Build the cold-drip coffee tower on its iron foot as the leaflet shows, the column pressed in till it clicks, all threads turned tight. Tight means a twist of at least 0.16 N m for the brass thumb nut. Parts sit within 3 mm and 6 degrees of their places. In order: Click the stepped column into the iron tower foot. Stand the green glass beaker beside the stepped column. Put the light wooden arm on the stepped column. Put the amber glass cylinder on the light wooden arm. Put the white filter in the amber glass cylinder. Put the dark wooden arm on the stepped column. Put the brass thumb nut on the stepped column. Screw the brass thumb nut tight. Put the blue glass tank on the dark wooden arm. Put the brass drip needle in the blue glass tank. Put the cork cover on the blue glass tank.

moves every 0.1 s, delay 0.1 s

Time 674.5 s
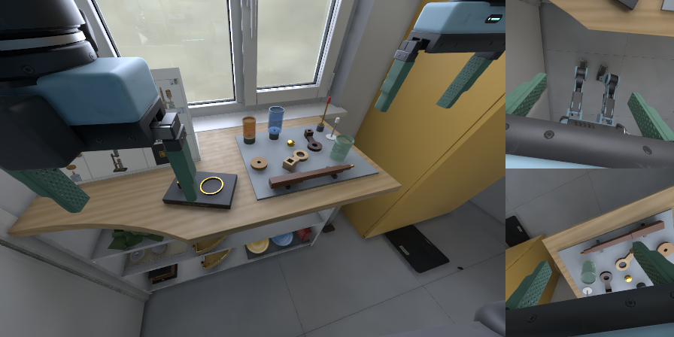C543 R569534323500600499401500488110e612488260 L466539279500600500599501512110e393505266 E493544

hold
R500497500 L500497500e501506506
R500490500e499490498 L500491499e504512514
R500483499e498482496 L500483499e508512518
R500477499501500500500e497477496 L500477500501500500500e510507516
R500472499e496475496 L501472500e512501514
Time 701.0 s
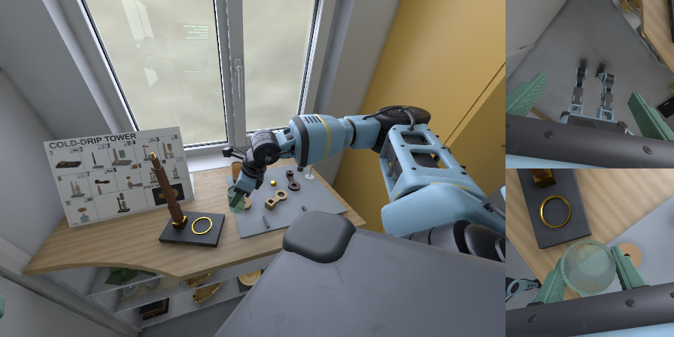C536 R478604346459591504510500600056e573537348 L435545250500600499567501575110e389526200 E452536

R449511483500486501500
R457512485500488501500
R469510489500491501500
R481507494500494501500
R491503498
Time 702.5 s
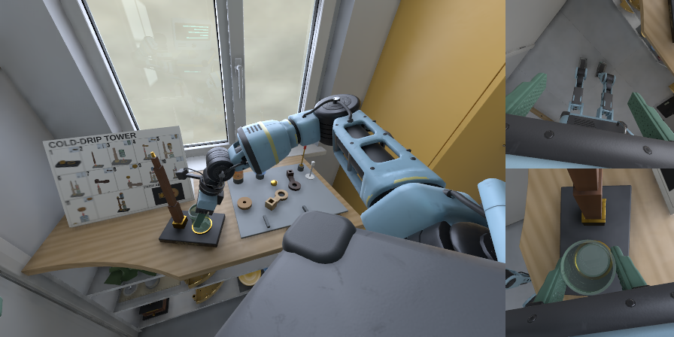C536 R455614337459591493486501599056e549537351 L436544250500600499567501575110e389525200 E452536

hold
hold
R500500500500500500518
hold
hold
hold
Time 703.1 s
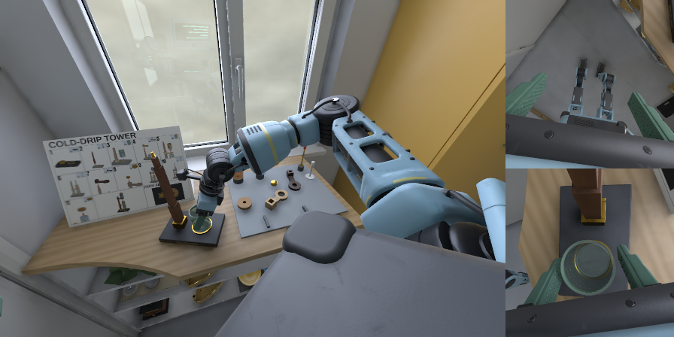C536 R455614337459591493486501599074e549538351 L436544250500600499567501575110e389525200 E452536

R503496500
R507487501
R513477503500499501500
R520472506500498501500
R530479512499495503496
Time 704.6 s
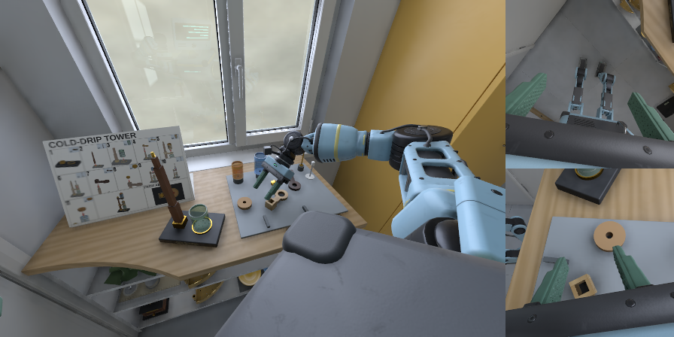C536 R511612365445571457439501580061e596550338 L436544250500600500567501575110e389525200 E452536

R536515514494485507500e485501511
R523516505494486506497
R505512497497491504500
R497510493498495502500
hold
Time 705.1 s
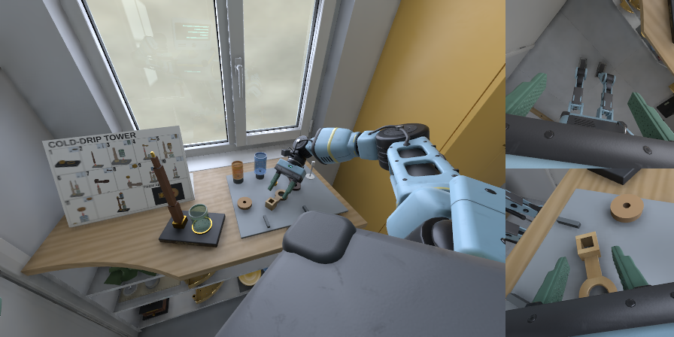C536 R521618367448561441425500566058e589551342 L436544250500600499567501575110e390525200 E452536

R499501499
hold
hold
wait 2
R497504496500499499500
R493509492500499499493
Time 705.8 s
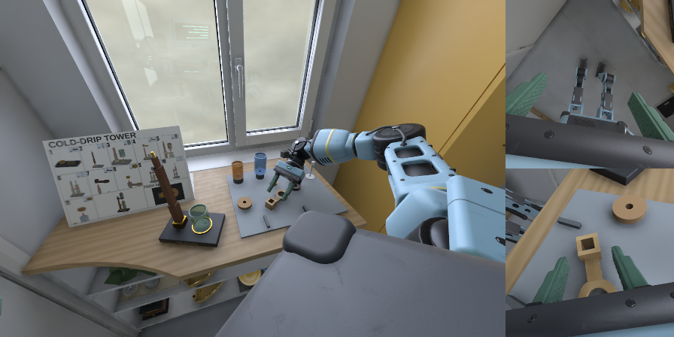C536 R520620366449562440424501565058e588551343 L436544250500600499567501574110e389525200 E452536

R491511490
R492511490500500500489
R493509491
R494507493500500500460
R497504496500500500460
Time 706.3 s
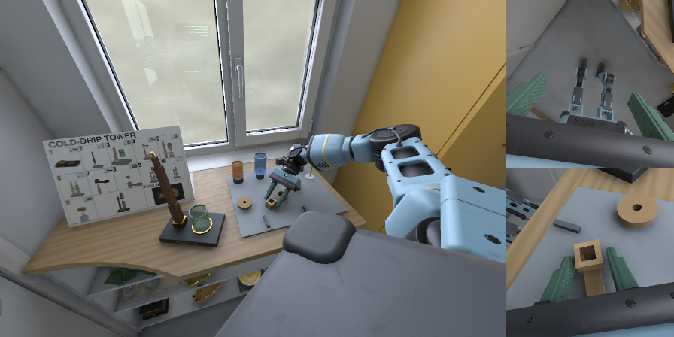C536 R516624361449561440424501565032e587552343 L436544250500600499567501575110e389525200 E452536

R499502499500500500468
hold
R499500499
R499492499500501500500
R496480499500503500500
R485467496500507500500
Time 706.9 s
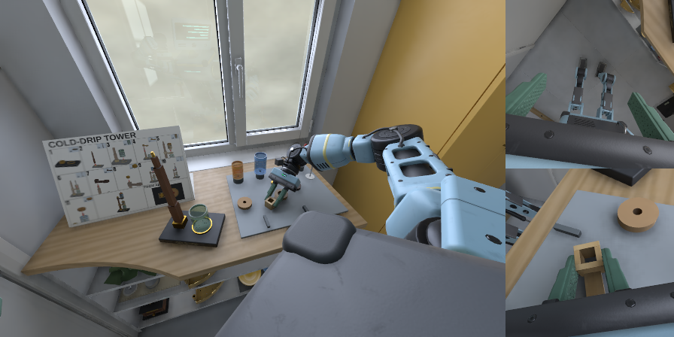C536 R514619361447562442427501568032e589551342 L436544250500600499567501575110e390525200 E452536

R474459492500510500500
R467457490500512500500
R464457490500514500500
R462456490500514501500
R463456490500513501500
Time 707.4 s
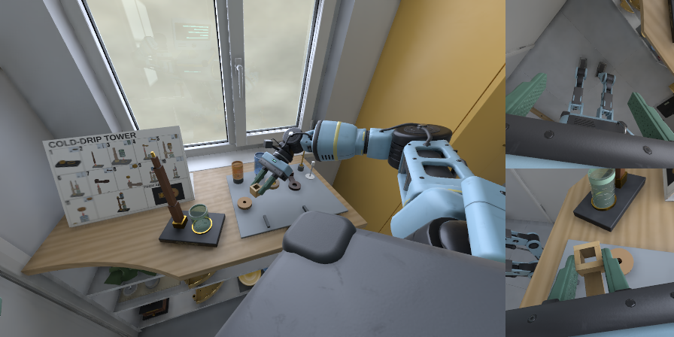C536 R497597356436562455443501582032e595549338 L436544250500600499567501575110e390525200 E452536

R463457490499513500500
R463456490499514500500
R463456491500514501500e490488507
R464457491500514501500e486485508
R464457490500513500500e482482509 Le501499499
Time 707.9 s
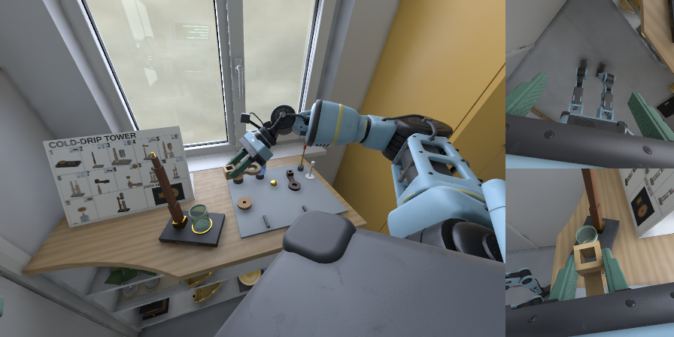C536 R477574351426562473465501594032e590544341 L435545250500600499567501575110e389525200 E452536

R464458490500513500500e478481509
R463457490500514500500e475477509
R463459490500514500500e472470507
R458464488500515501500e466467506
R455473487500515501500e460466504
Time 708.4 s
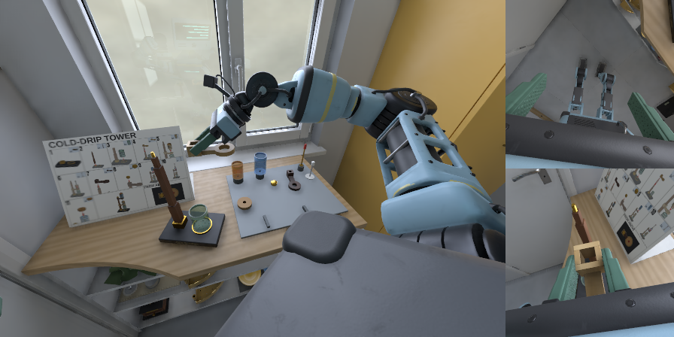C536 R453551344422562495493500600032e575529346 L436544250500600499567501575110e389525200 E452536

R455485487499513500500
R459494488500512500500
R470501492500509500500
R482502495500505501500
R492502498
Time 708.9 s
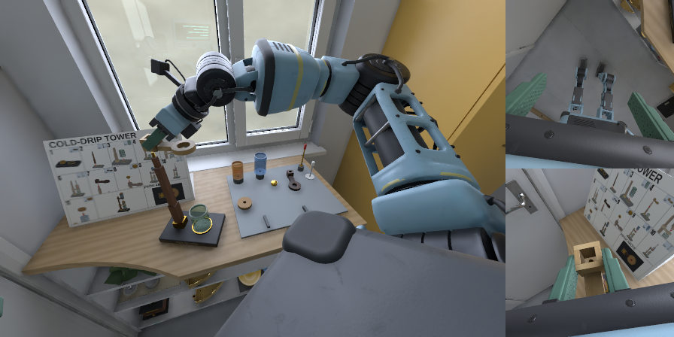C536 R437548340422562507509500600032e557517346 L436544250500600499567501575110e390525200 E452536

R498501499500501500500
hold
hold
R500510501
R500521502499499499500
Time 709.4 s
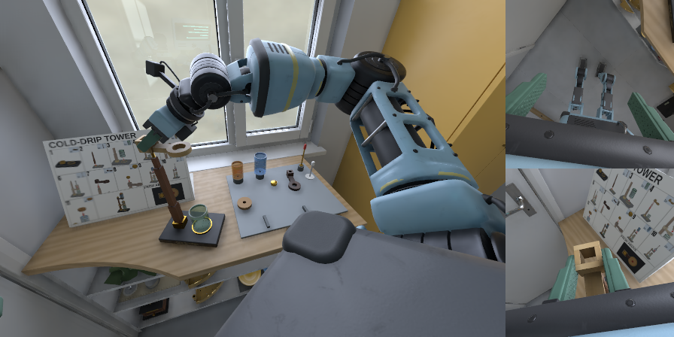C536 R437550340422562508510500600032e556518346 L436544250500600499567501574110e389525200 E452536

R500527502
R500526501e500506502
R500519500
R500512499
R500509500
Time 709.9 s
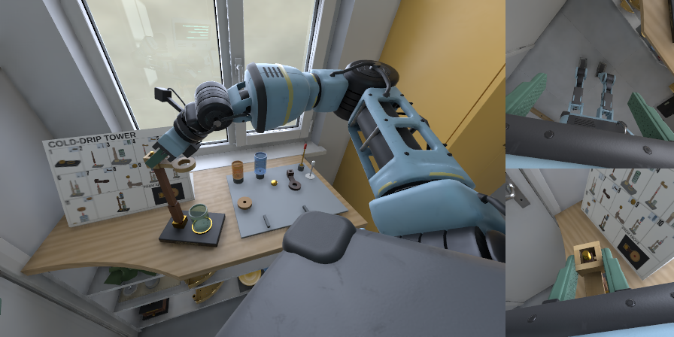C536 R437561340422562507509501600032e556521347 L436544250500600499567501575110e390525200 E452536

R500509500
R500508500
hold
hold
hold
R500510500
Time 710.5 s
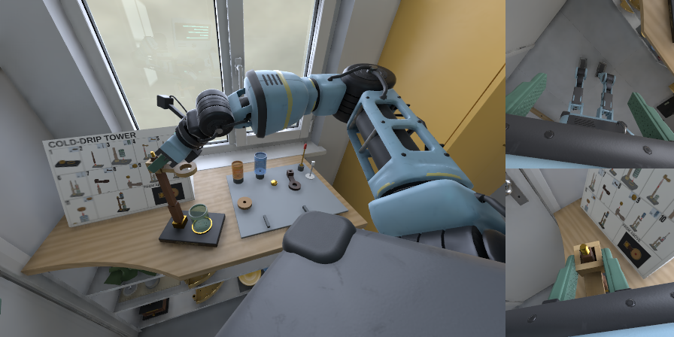C536 R437564340422562507509501600032e556522347 L436544250500600499567501575110e390525200 E452536

R500521500
R500528501
R500530501e496510503
R500532500
R500533500
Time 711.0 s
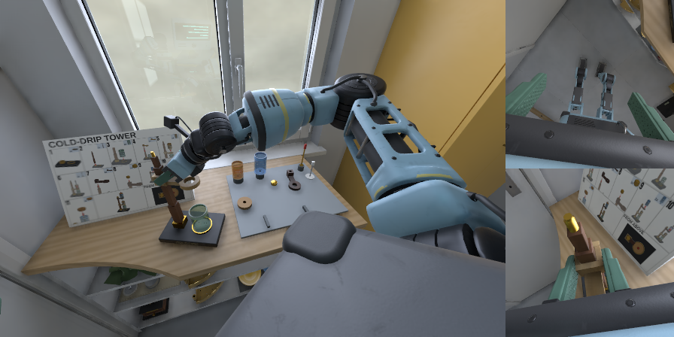C536 R437578340422562507509501600032e554528349 L436544250500600499567501574110e389525200 E452536

R500533501
R500531500
R500527500e495513502
R500524500
R500517500
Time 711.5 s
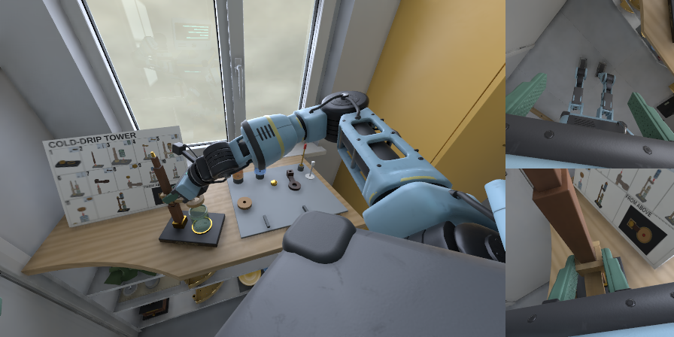C536 R437594340422562507509501600032e552536351 L436544250500600499567501575110e389525200 E452536

R500511501
R500504501
R500502500
hold
hold
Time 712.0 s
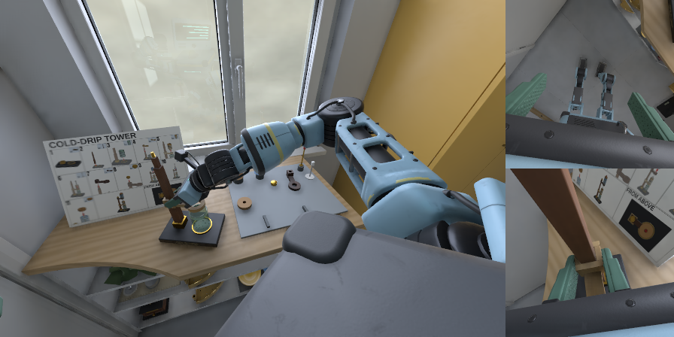C536 R437597340422562507509501600032e552539352 L436544250500600499567501575110e389525200 E452536

R500502500500500499519
hold
hold
hold
R505496500
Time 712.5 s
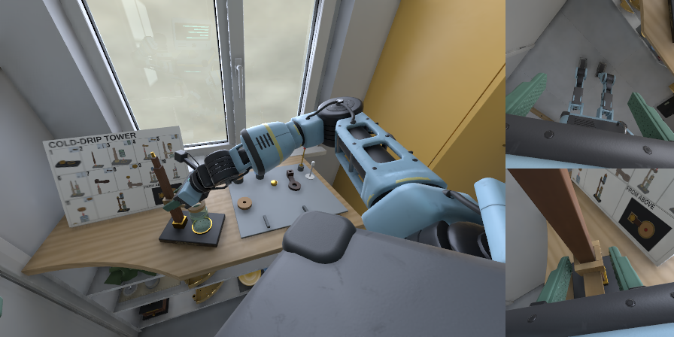C536 R437597339422563507509501600051e552538351 L436544250500600499567501575110e389525200 E452536

R514490499
R525484498
R534479498
R538481508499505499505e541494492 Le500501500
R537491525499512497500e537500492
